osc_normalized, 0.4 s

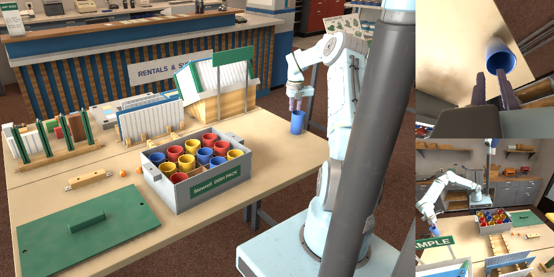R 585 -377 123, -1 -1 -100, -44 -90 1, 20. Base. Camera -241 535 661, 75 -44 -50, -53 -85 -3

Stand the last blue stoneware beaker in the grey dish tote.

[0.017, -0.014, -0.121, 0.000, 0.000, 0.000, 0.44, 0.000, 0.000, 0.000]
